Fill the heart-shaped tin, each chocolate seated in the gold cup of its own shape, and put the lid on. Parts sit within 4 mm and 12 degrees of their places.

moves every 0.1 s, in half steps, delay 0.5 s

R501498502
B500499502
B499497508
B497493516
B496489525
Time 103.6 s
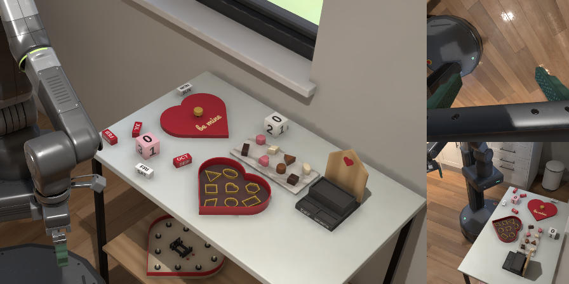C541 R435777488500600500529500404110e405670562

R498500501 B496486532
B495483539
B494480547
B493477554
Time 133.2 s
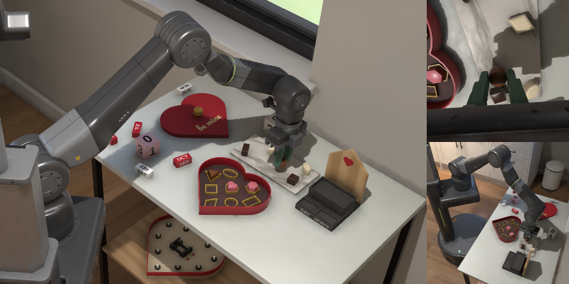C541 R562826612500600500575500566026e490714586

R425500429501528502500
R429498435498528501500
R438498442498524501500
R453500456500524500500
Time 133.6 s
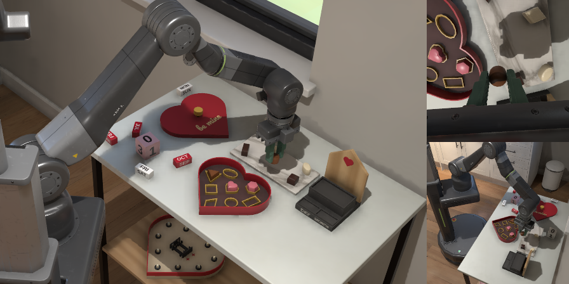C541 R552818603501600500584499555026e482700579

R464504467500522500500
R468518472500512500500
R471532474
R480536483
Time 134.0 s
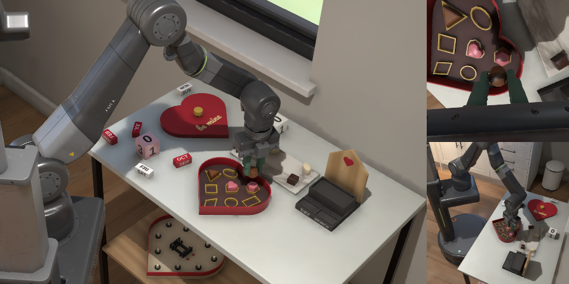C541 R537818589501600500593499536026e475691572

R489530493
R497516497
R497504499500502500500
R498498501
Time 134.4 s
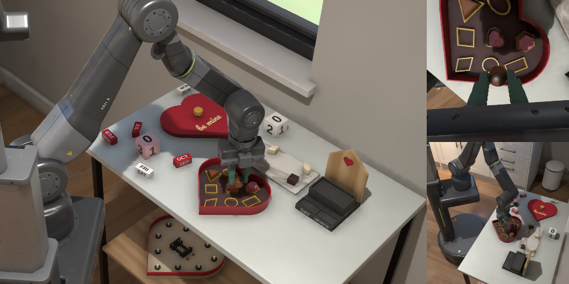C541 R529821581501600500597499524026e474689570

hold
hold
hold
hold
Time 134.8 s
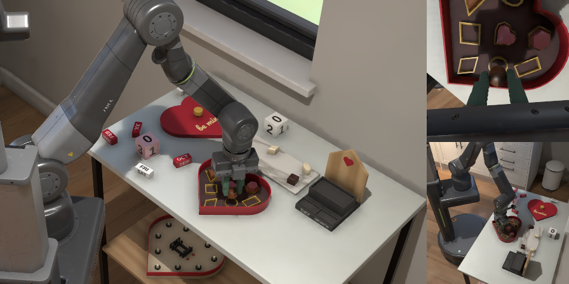C541 R527827579501600500597499525026e476691570

R500500500
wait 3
R497512499
R497524499500498500500
R497528499
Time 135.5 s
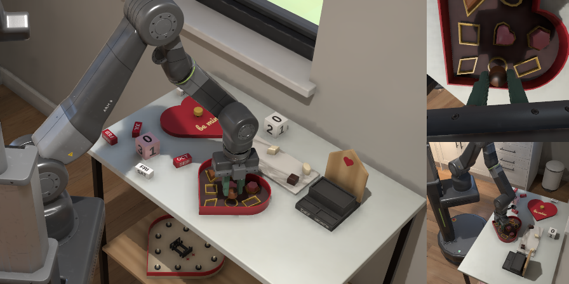C541 R528827580500600500597500524026e476691571

R497524499
R497520499
R497516499500500500510
R500510500500500500506
hold
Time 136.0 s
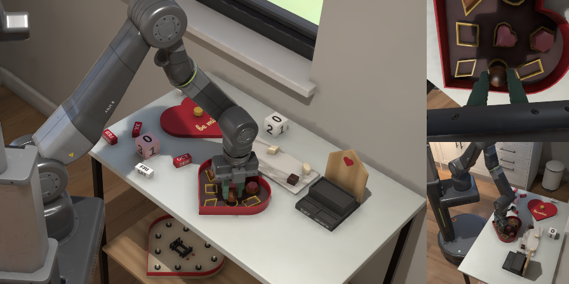C541 R527831580500600500597500525026e479694572

hold
R497498499
hold
hold
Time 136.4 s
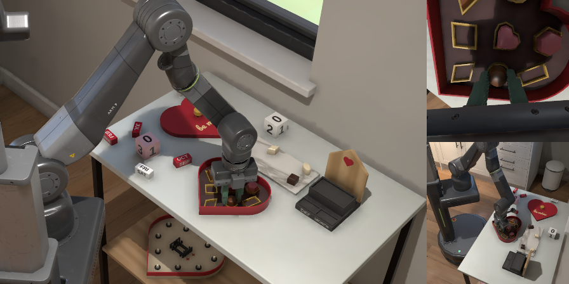C541 R527835580500600500597500525032e481696573

hold
hold
R498484501
R500466500
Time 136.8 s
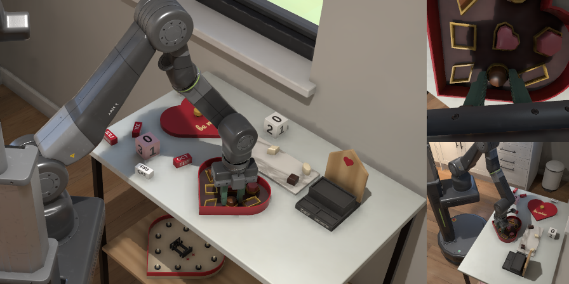C541 R527835579500600500597500525032e481696573

R506448505
R516438512
R543452528
R566476544
R580492552
R580498554
R580498554
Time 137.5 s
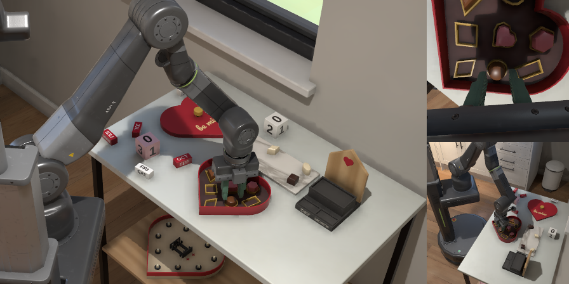C541 R528829580500600500597500525032e477693571

R580498552
R580498552
R580500552499498498500
R580500552
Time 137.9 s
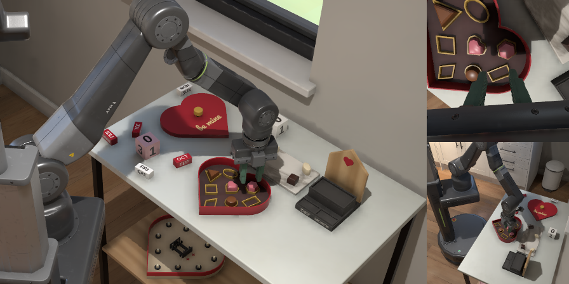C541 R544822590500600500597500525032e482698575

R577500551
R566510542
R550520532
R527524519
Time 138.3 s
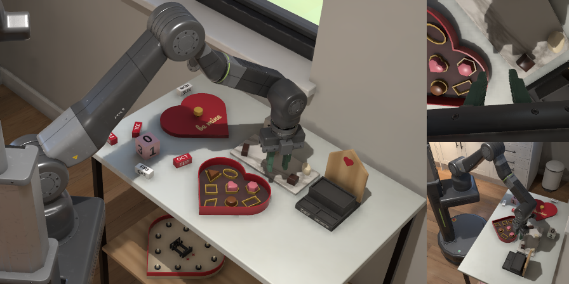C541 R562822602500600500597500525032e491711581

R508522506
R500512500502500499500
hold
hold
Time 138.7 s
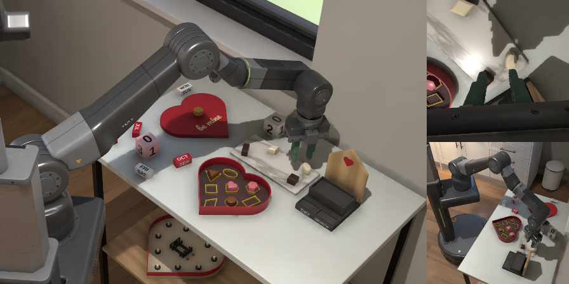C541 R576823612500600499597500526032e497724585

hold
hold
hold
R497496497
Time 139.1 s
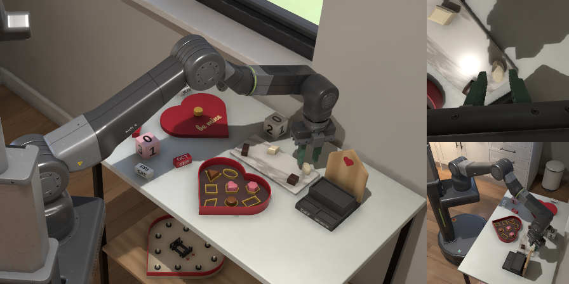C541 R580828615500600500597500526032e500731587

hold
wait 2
R499506498
R499514498
R497520499
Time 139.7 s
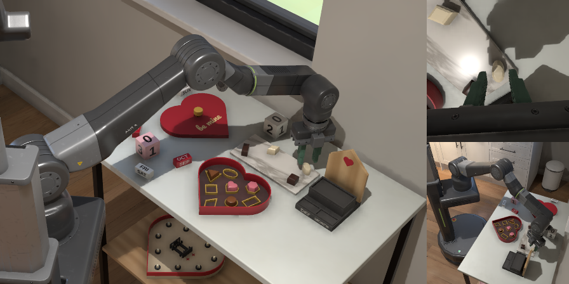C541 R580828614500600500597500526032e500731587

R497518499
R497516499
R497512499500498500484
hold
hold
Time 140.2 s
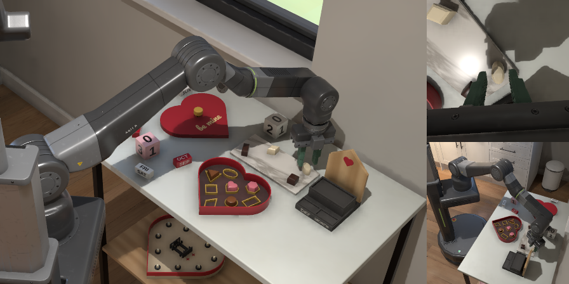C541 R580830614500600500597500526032e500732587

hold
R499496498
R499484498500500500494
R497466499
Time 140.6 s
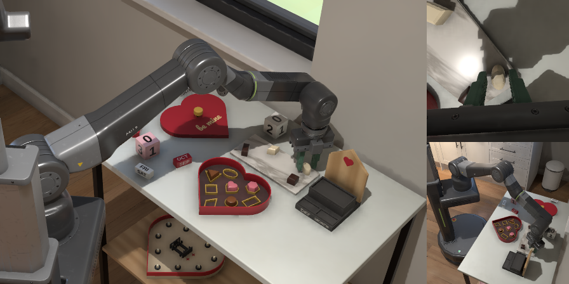C541 R580834614500600500596500526021e501734588

R491444499
R482434497
R467444496500492500500
R449466493500480500500
R437482493500470500500
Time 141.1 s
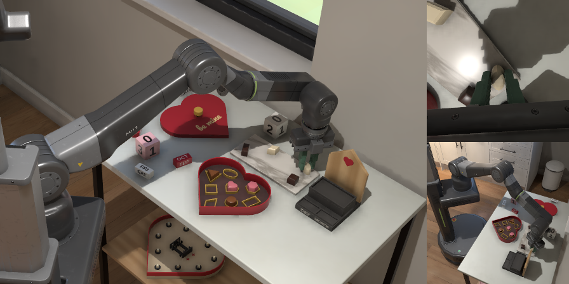C541 R580832614500600500596500526020e501733587

R428492491500464500500
R417498489500458500500
R406498488500456500500
R400496488500456500500
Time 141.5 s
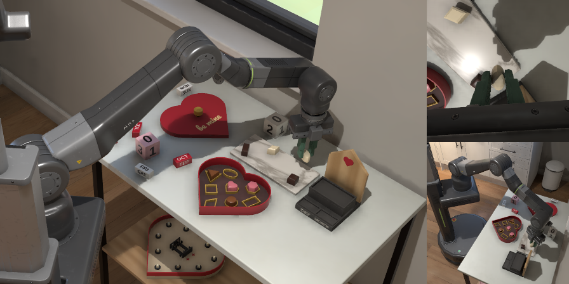C541 R575820614500600500595500531020e494720586

R402496487498458501500
R413498490499462503500
R428500491501466502500
R443500493500468500500
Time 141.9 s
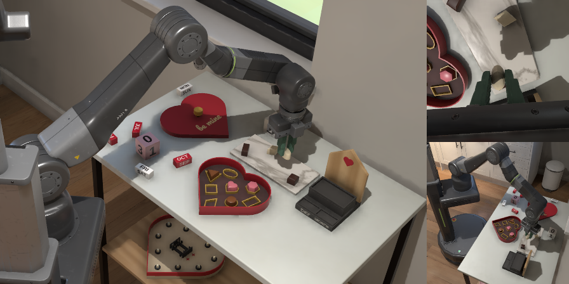C541 R558819612501600500582499557020e484706584

R454504494500468500500
R460520494501480502500
R465534494
R476534497500500500500
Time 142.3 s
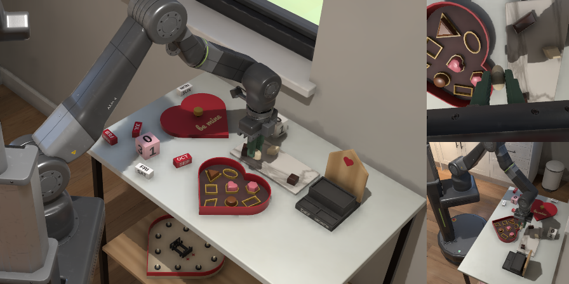C541 R540818610500600500563500577020e476698583

R489526497
R496512499
R497502499
hold
